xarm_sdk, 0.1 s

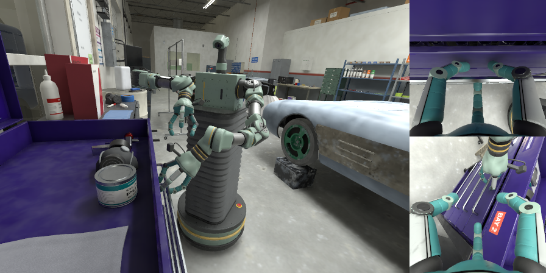R 542 68 177, 62 35 -70, 73 -58 36, 80, tips 0 -48 146, 41 24 147, -42 24 147. L 743 136 40, 50 -52 -69, -37 -85 36, 37, tips 0 30 147, 22 -13 146, -21 -12 146. Camera 1188 506 427, -84 -43 -33, -47 88 5
right.set_servo_cartesian([541.7, 68.2, 176.6, 153.2, -37.9, 68.8])
right.set_gripper_position(476)
right.move_thumb(0.0, -47.8, 146.4)
right.move_index(41.2, 23.5, 146.8)
right.move_middle(-41.6, 24.2, 146.8)
left.set_servo_cartesian([742.6, 135.7, 39.7, 152.4, -38.4, -5.7])
left.set_gripper_position(221)
left.move_thumb(0.0, 29.9, 146.7)
left.move_index(21.9, -12.7, 146.1)
left.move_middle(-20.9, -11.9, 146.2)

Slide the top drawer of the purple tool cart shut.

right.set_servo_cartesian([541.8, 68.2, 176.8, 153.3, -37.9, 68.8])
right.set_gripper_position(479)
right.move_thumb(0.0, -48.4, 147.1)
right.move_index(41.6, 23.6, 146.8)
right.move_middle(-41.8, 24.5, 146.6)
left.set_servo_cartesian([737.4, 140.6, 46.9, 152.4, -38.4, -5.5])
left.set_gripper_position(233)
left.move_thumb(0.0, 29.9, 145.7)
left.move_index(24.9, -14.7, 146.1)
left.move_middle(-24.9, -13.9, 146.2)
